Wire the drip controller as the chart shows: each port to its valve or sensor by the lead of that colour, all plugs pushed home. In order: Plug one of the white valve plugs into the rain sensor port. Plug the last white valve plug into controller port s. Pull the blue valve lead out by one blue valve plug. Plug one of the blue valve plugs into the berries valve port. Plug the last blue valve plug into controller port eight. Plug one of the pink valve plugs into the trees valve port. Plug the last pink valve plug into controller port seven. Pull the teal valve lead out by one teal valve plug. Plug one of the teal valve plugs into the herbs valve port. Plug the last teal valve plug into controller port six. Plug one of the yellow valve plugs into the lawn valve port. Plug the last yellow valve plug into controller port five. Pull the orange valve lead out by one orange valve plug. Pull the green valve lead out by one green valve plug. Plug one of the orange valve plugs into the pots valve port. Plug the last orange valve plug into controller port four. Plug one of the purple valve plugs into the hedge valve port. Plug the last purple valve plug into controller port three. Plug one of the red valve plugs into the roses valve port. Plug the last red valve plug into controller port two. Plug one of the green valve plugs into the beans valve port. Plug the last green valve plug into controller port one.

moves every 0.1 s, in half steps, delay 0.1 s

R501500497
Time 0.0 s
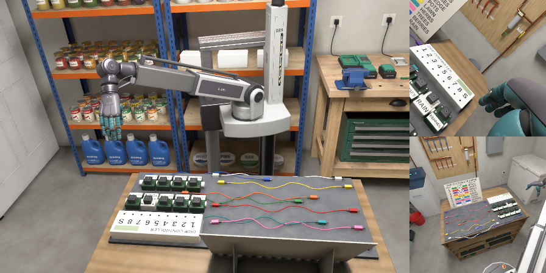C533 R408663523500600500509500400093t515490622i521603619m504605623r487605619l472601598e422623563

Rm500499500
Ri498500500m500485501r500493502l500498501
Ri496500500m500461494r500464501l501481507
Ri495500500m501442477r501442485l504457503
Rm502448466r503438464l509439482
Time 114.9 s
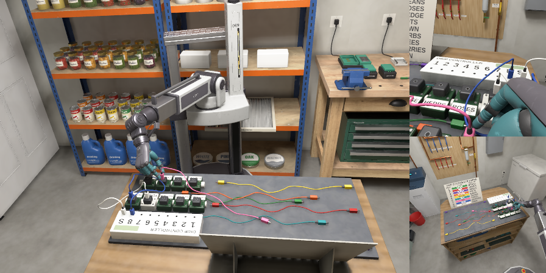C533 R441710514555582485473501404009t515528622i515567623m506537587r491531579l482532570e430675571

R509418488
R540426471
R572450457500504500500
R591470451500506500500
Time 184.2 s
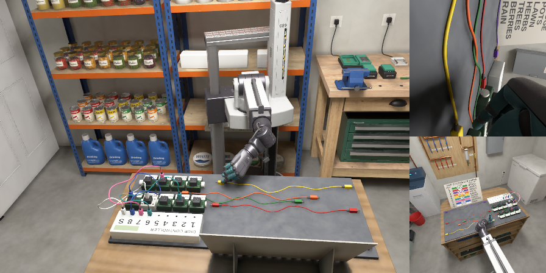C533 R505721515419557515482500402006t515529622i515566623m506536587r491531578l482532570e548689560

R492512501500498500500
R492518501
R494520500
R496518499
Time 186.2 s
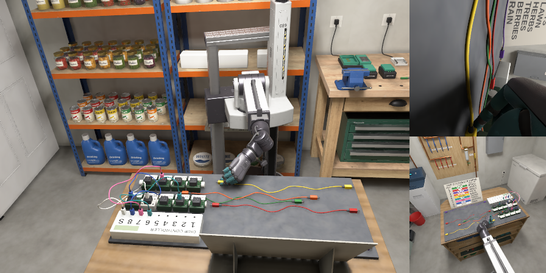C533 R503726515419557513484500401000t515534622i516562622m506536587r491531578l482532570e547693561

Ri499507501
Rt500504500
hold
Rt500503500i500502500
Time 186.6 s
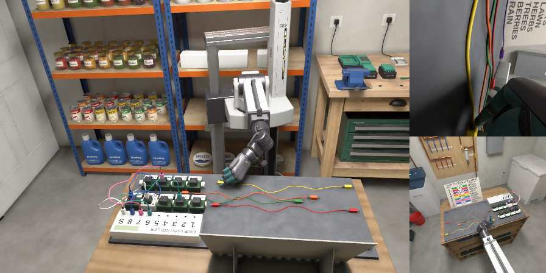C533 R503726515419557513484500401000t515538622i515569623m506536587r491531578l482532570e547693561

Rt500503500
Rt499503500
Rt499503500
Rt500504500
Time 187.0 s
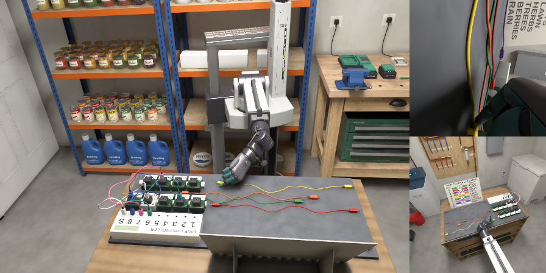C533 R503726515419557513484500401000t515540622i515570623m506536587r491531578l482532570e547693561

Rt500504500
Rt500504498i501492499m501499498r500500498l501500499
Rt500504497i501491499m501498496r500499496l501500497
Rl501499496
Rt501517492i502483496m500498496r500499496
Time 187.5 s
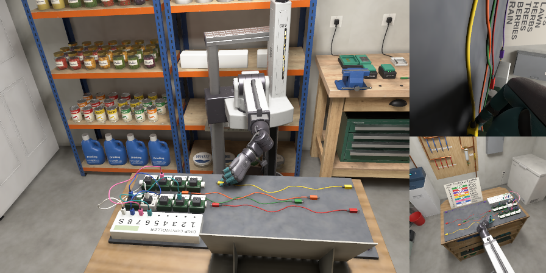C533 R503726515419557513484500401000t516541622i516566623m506536586r491531577l482532569e547693561

Rt504529484i505470490m500498496r500499496l501499496
Rt505535479i507465486m500498496r500499496l501500496
Rm500498496r500499496
Rt505535479i507466485m500498496r500499496l501500496
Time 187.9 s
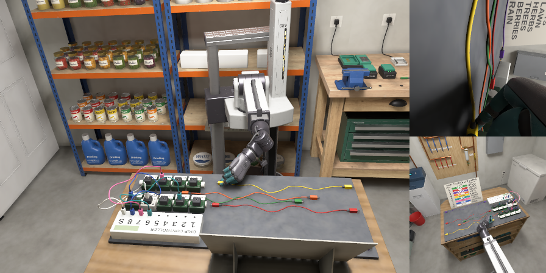C533 R503726515419557513484500401000t516542621i516563622m506535584r492530572l483531563e547693561

Rr500499496l501500496
Rm501498496r500499496
Rm501498496r500499496l500500497
hold
R499492498m500498496r500500497
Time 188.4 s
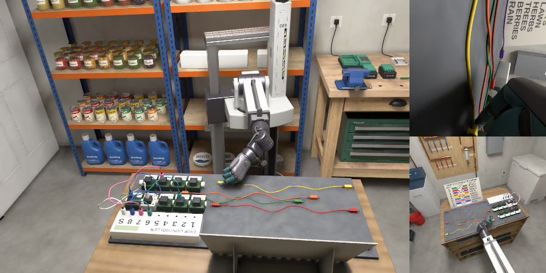C533 R503726515419557513484500401000t516542621i516563622m507535582r492528567l483531558e547693561

R499478498
R497456499498500494500
R496430499497502486500m500499496r500501498l501500500
R490414502496502476500
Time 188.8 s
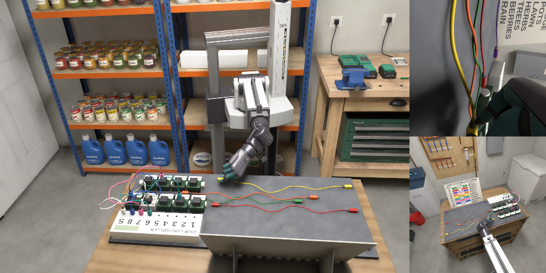C533 R503720515421560513484500401000t516542621i516563622m506534581r492528565l483531557e546689561

R481410500493502469500m501499496r500501498
R465414502492502465500i507465485m501499496
R446424504492502465500
R430436506492502465500m500499496
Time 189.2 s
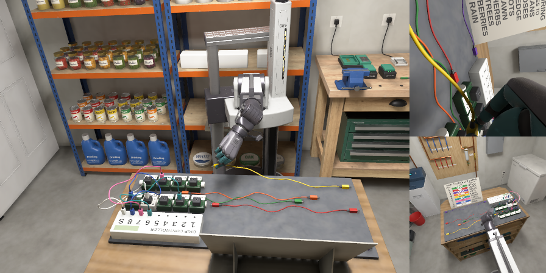C533 R500704515434575511482499402000t516542621i516563622m507534579r492529564l483531556e537669562

R420450508491502463500
R414464508491502463500m500499496
R407474508491502463500t504533479m500499496
R405482509491504463500
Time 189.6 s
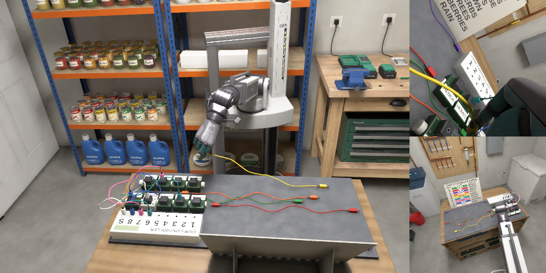C533 R482693517460591506481498402000t516542621i516564622m507534575r492529564l483531556e516655564

R405488509492504465500m500499496
R405494509492502465500
R403498509491502463500
R403502509491502463500
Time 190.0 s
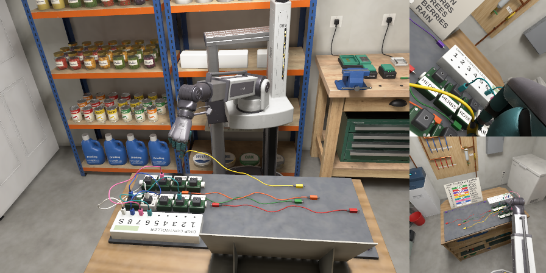C533 R463691519486599501478498402000t515543621i516564622m507533571r492529564l483531556e489649566

R403506509491504463500
R406510510491504463500
R406514510491502463500
R410522509492502465500
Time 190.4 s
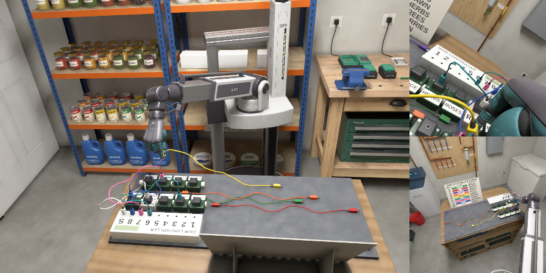C533 R446692520511599496476498403000t515543621i516564622m507533571r492529564l483531556e461650568

R412534508493502464500
R430548506491502463500
R453560504491502463500
R475560502492504467500
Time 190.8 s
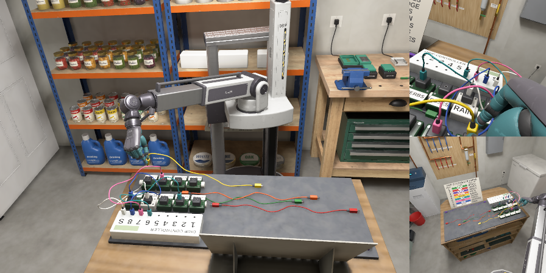C533 R428700522540591489474499403000t515543621i516564622m507533571r492529564l483531556e434658570

R489548500494502472500
R498528494496502482500
R500512487
R502502482
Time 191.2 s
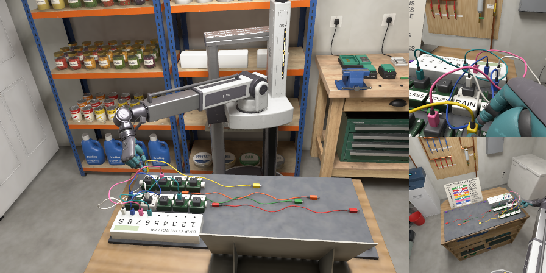C533 R426709522555582485473500404000t515543621i516564622m507533571r492529564l483531556e424671572

R502500476500500500500
R502498476
R501498478
R501500485
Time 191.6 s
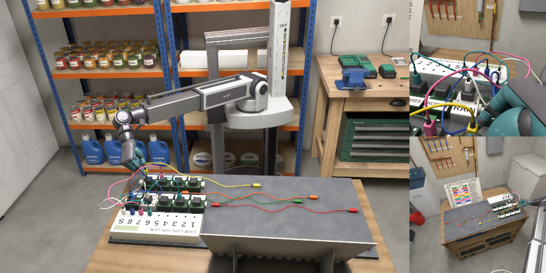C533 R426709518555582485473500404000t515543621i516564622m507533571r492529564l483531556e423672568

R501500491
hold
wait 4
R504500499
hold
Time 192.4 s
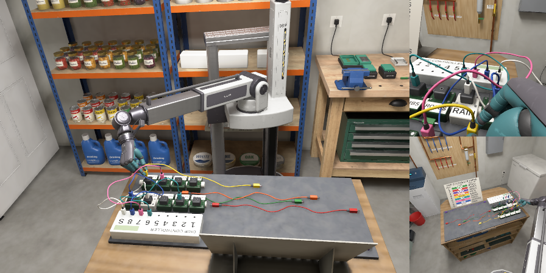C533 R426709516555582484473500404000t515543621i516564622m507533571r492529564l483531556e423672567

hold
hold
R502500499497500499500
R503502503493500498500
R503502503493500498500
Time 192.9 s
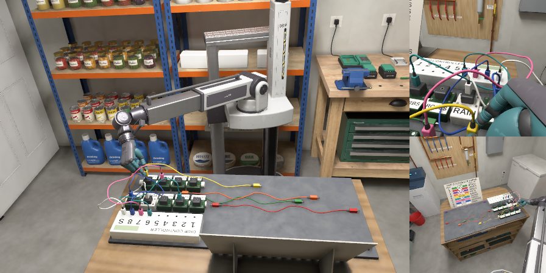C533 R426709516555582484473500404000t515543621i516564622m507533571r492529564l483531556e424672567

R503500501494500500500
R502502499
R502506499
R502508499
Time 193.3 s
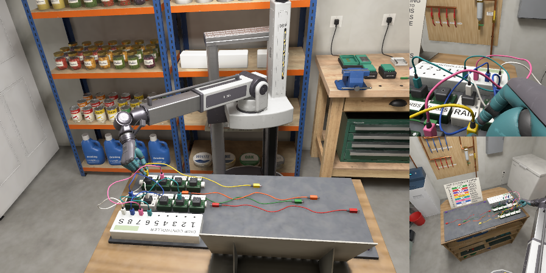C533 R427709517556581480473496404000t515543621i516564622m507533571r492529564l483531556e424674569

R502508499
R502506499
R501506497
R503508497
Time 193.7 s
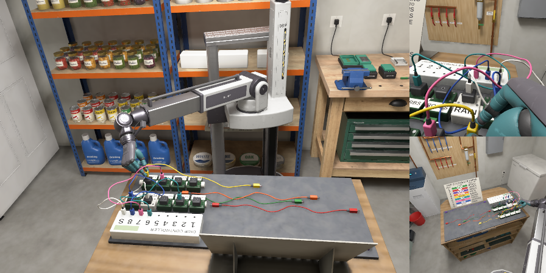C533 R427711517556581480473495404000t515543621i515564622m507533571r492529564l483531556e424675569

R504508499
hold
hold
R501508497
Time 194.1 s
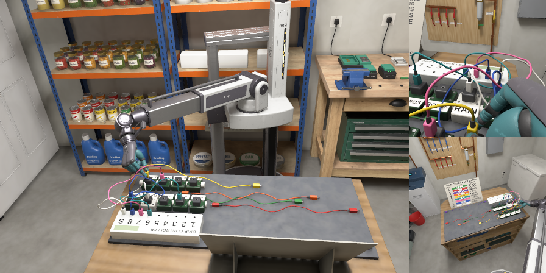C533 R427711517556581480472495404000t516543621i515564622m507533571r492529564l483531556e424676569

R501510497
R504512499
R504512499
R504514499
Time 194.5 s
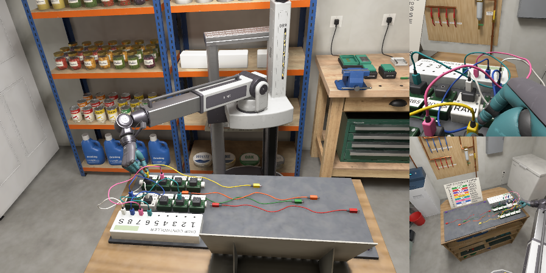C533 R427712517556581480472495404000t516543621i515564622m507533571r492529564l483531556e424676569

R504516499
R504516499
R504518499
R504514499
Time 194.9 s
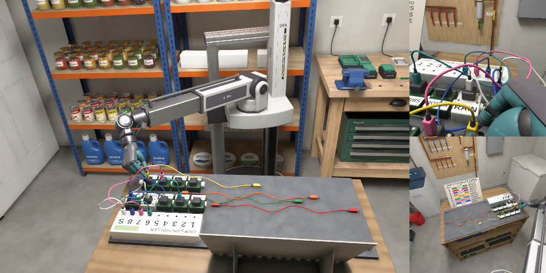C533 R427712517556581480472495404000t516543621i515564623m507533571r492529564l483531556e424677569

R504514499
R506516498
hold
R504510499
R503506497
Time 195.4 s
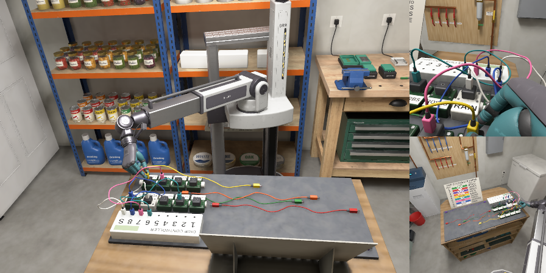C533 R427713517556581479472495404000t516544621i515565623m507533571r492529564l483531556e424678569

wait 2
R503502497t503528483i506466486m500500501r499500500l500500502
R501500497t501512493i503479494m500500505r499500504l501499505
Rt499493500i500496499m500500510r499501510l500500509
Rt499486501i500502500m500501511r500501507l499501512
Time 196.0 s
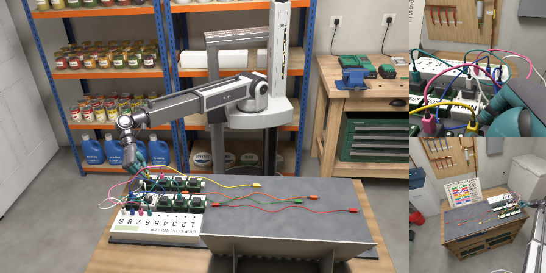C533 R427713517556581480473495404000t516543621i515564623m507533572r492529566l483531558e424677569

Rt499485501i500503500m500503511r500501504
R501500497r500501503
R500500494t500496500m499503504r499501503
Rr499501503l501501502
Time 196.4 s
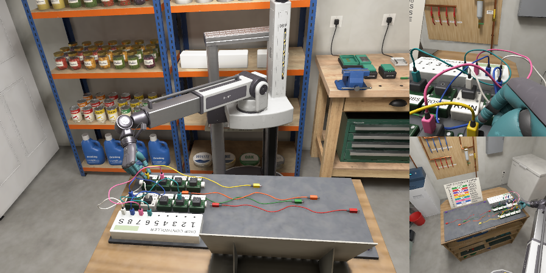C533 R427713517556581480473496404008t515528622i515567622m507535585r492530574l482531568e424677569

R501500496
hold
hold
hold
Ri500499500
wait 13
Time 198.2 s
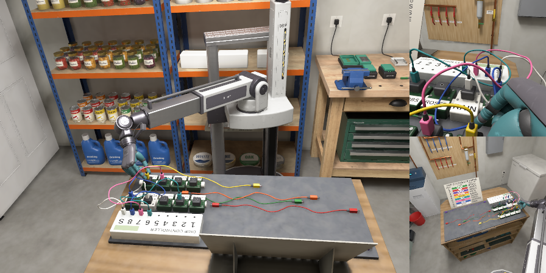C533 R427713516556581480473496404008t515528621i516566622m506537587r491531578l482532570e424677569

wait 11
R496482499t500502501i500502501
R490460502i499500500
R479428507t500503500i500499500
R472406510t501517494i502483496m501498497r500499497l501500498
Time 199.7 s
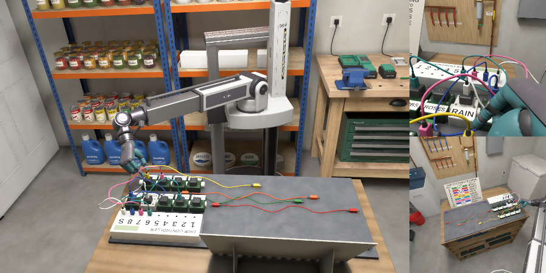C533 R425708517556581480473496404007t515529622i515567623m506537587r491531578l482532570e423674569

R474392509500498500500t499500500i500499500m501500500r501500500l501500501
R484390508t501508498i501494499m500499499r500500499l501500499
R508392505502498499500t502512495i502489496m500499496r500499496l501500497
R536400504502498499500t500494502i499505501m500500501r500500501l500501501
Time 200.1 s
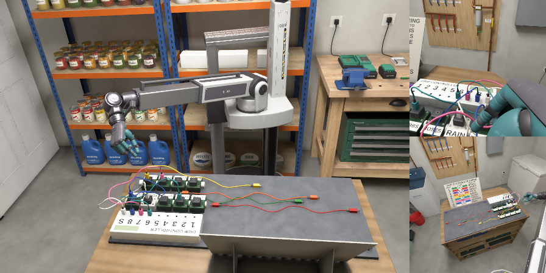C533 R420685519556581481473496404000t516537620i516560622m506536585r492531577l482532569e417655570

R567418497502496499500m500501502
R589438493l500501502
R603458491500496500500l501500501
R610472488500496500500t500498500
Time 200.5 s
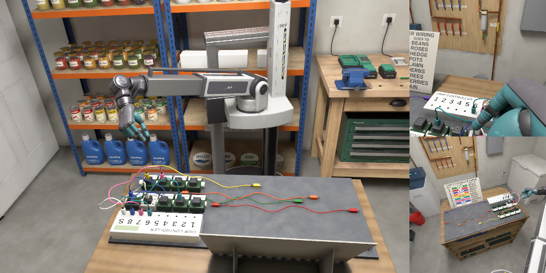C533 R435669519556581483475497403005t515531622i515565623m506536586r492531578l482532570e428640570

R614486485502496499500
R614496485
R612502485502496499500
R612504485
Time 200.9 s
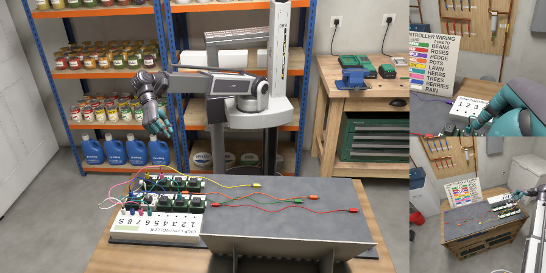C533 R458667517556582485477497403006t515530622i515565623m506536587r492531578l482532570e448637569

R612512485500496500500
R612520485502496499500
R609530484
R605540485501496497500
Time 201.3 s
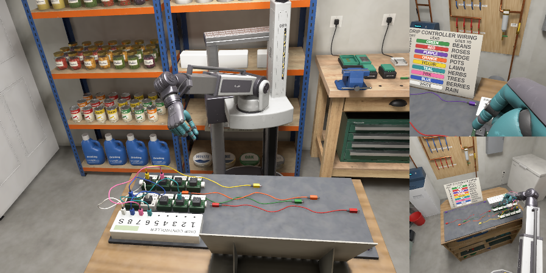C533 R479669515556582487479498402006t515530622i515565623m506536587r492531578l482532570e469639567

R600550488
R595558487500496500500
R586568486
R580578486502498499500
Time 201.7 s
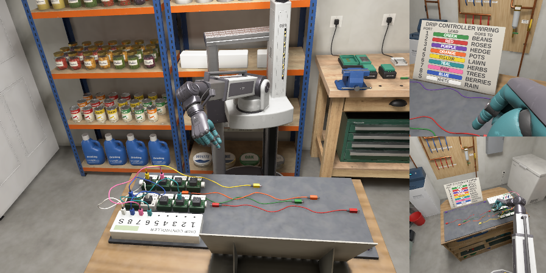C533 R500679513557582488482499402006t515530622i515565623m506536587r492531578l482532570e487648566

R572584489502498499500
R567590491500496500500
R559596492501496502500
R552598490
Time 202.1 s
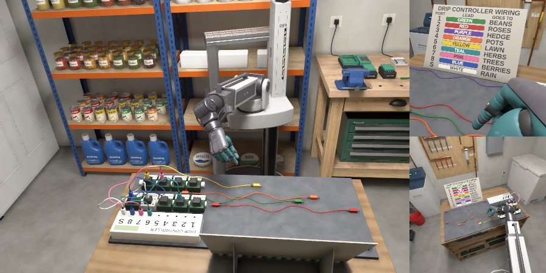C533 R518699511557582490484499401006t515530622i515566623m506536587r492531578l482532570e500663565

R547592489502498499500
R542582491502498499500
R530562495501498502500
R520542497501498502500
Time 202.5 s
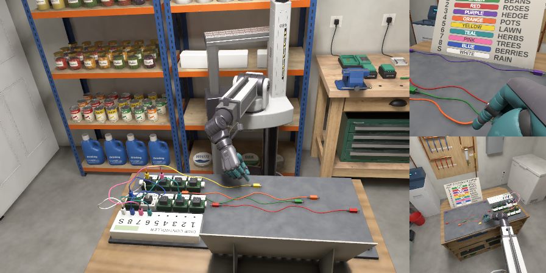C533 R528718509557582492486500401006t515530622i515566623m506536587r492531578l482532570e509679564

R509520497
hold
hold
hold
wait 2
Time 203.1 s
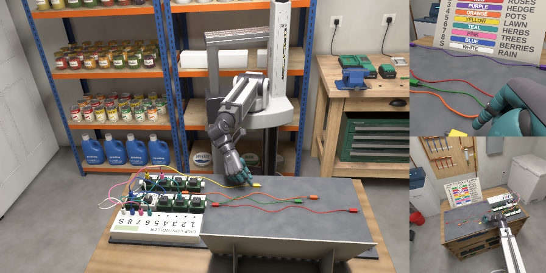C533 R529721509557582493487500401006t515530622i515566623m506536587r492531578l482532570e511683564

R497500499
hold
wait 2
R506504498
R511508496
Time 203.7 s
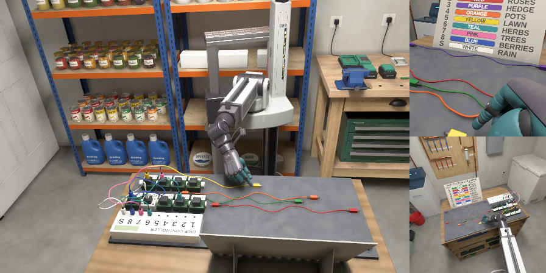C533 R529721509557582493487500401006t515530622i515566623m506536587r492531578l482532570e511683564

R515510495
R517512494
R517516494
R513518495
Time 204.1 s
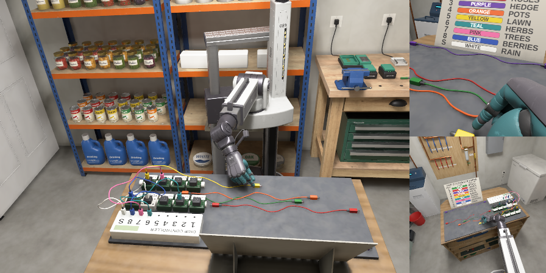C533 R533724508557582493487500401006t515530622i515566623m506536587r492531578l482532570e513685563

R507516495500502500500
R503512497
hold
hold
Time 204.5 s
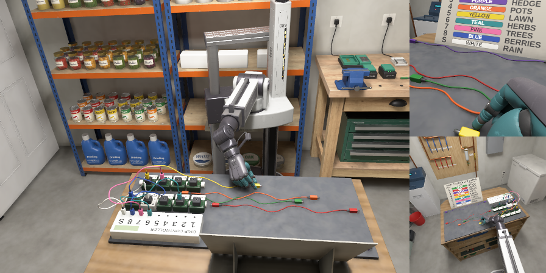C533 R534726508557582492486500401006t516530622i515566623m506536587r492531578l482532570e515687563

hold
Rt499503500i500496499
Rt499505500i501495499
Ri500497500
Rt500505500i500502501
Rt499506500
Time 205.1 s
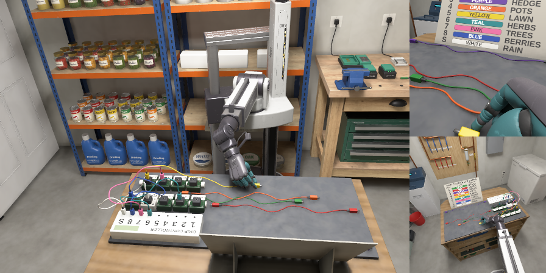C533 R534726508557582493486501401003t516531623i516562622m506536587r492531578l482532570e515687563

Ri500499500
Rt499507499i500496499
Rt499508499i500495499
Rt499508499
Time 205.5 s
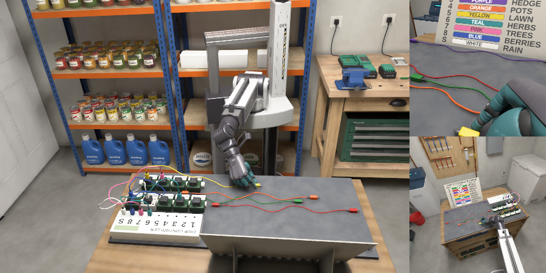C533 R534726508557582493486501401000t516534623i516561622m506536587r492531578l482532570e515687563

Rt499504498i499506501
Rt500517492i501492498m500499498r500499497l500500499
Rt502529485i504477492m500498496r500499496l501499497
Rt503531483i505470488m500498496l502499496
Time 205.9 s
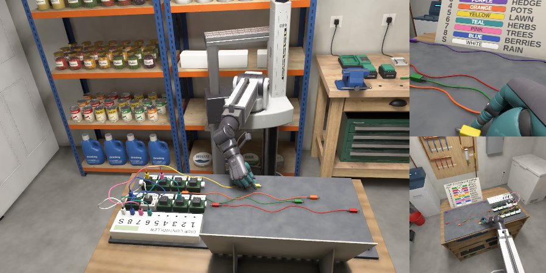C533 R534727508557582493486501401000t516539621i516563622m506536586r492531577l482532570e515687563

Rt502521491i504478493m500498496r500499496l502499496
Rt501514495i502485496m500498496r500499496l502500496
Rm500498496r500499496l501499496
Rm500498496r500499496l501499496
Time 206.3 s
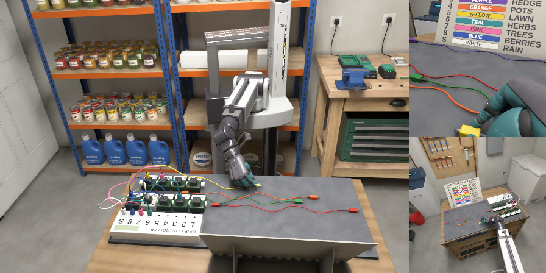C533 R534727508557582492486500401000t516540621i517563622m506534582r492530573l484531564e515687563

Rm501499496r500499496l500499496
Rm501499496r500499496
R497492499t502514494m501499496r500499496l500500498
R494476500m500499496r500499496l500501498
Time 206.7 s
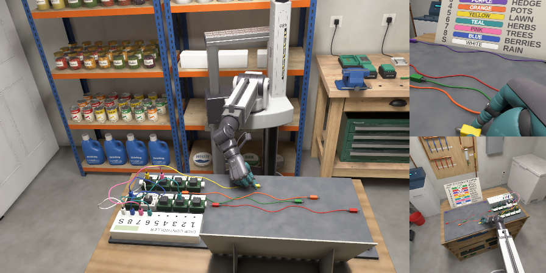C533 R534726508557582492486500401000t516540621i516563622m507534579r492528569l483530560e515687563

R486448503501500502500m500499496r500500496
R476416504502500506500m500499496l500501499
R472396506504500511500t502516493i503482495m500499496
R472392506504502516500t502519491i503478493m500499496r500501497l501500500
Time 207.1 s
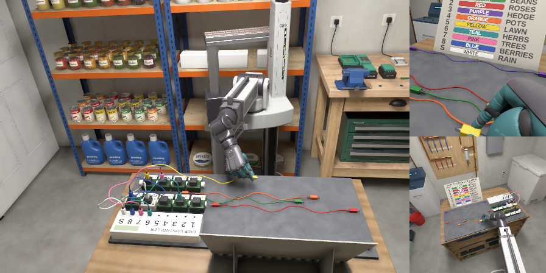C533 R530713509554584493486501401000t516540622i516563622m507533575r492528566l483531557e513678563

R472392506504502518500t503523488i504475491m500500496
R470392505505500519500t503526486i505472489
R466394506505500519500t504529484i506469487
R460398508505500519500t505532481i504465484m500500499
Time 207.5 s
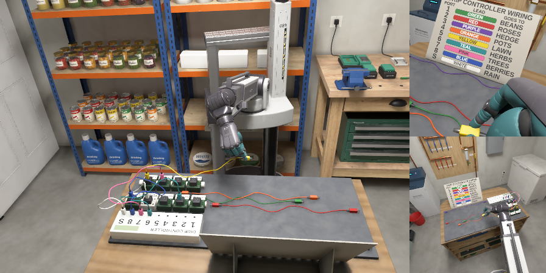C533 R523690510542591495485501401000t516540621i518562622m507533571r493529564l483531557e512656563

R452402509505500519500
R445406511505502519500t507532481i507466485
R437410514505502519500
R431416514505500519500
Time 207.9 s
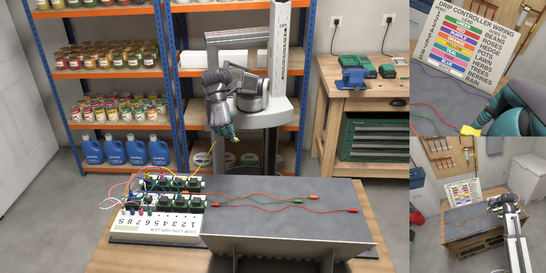C533 R512670513529596497483502401000t516540622i516562622m507532570r493529564l483531557e509636563

R424424514505500519500
R417432517506502521500
R411440519506502521500
R409446520505500519500
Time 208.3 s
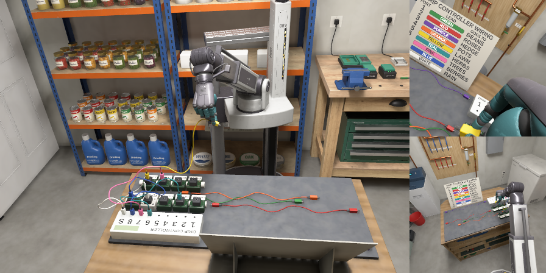C533 R495654517514599500482503402000t518540622i516561622m507532570r493529564l483531557e500619564

R406454521505500519500
R402462523506502521500
R399468521506502521500
R399470521506502521500
